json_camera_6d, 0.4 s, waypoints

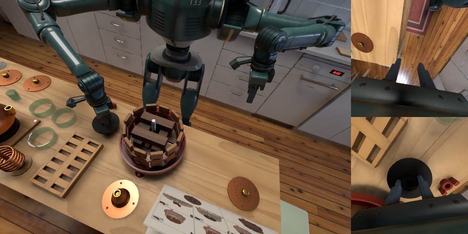R -301 14 698, -12 60 79, -54 -71 45, 40. L 283 -82 618, 8 65 76, 34 -73 59, 42. Base. Camera 653, 11 -59 -80
{"right": {"position": [-0.301, 0.014, 0.698], "rotation": [-0.833, 0.375, -0.407, -0.540, -0.710, 0.452], "gripper": 0.040}, "left": {"position": [0.283, -0.082, 0.618], "rotation": [-0.937, -0.215, 0.277, 0.342, -0.733, 0.588], "gripper": 0.042}, "base": [0.000, 0.000, 0.000]}

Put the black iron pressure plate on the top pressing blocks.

{"right": {"position": [-0.257, -0.044, 0.598], "rotation": [-0.844, 0.360, -0.398, -0.524, -0.716, 0.462], "gripper": 0.000}, "left": {"position": [0.284, -0.082, 0.618], "rotation": [-0.937, -0.215, 0.277, 0.342, -0.732, 0.589], "gripper": 0.042}, "base": [0.000, 0.000, 0.000]}
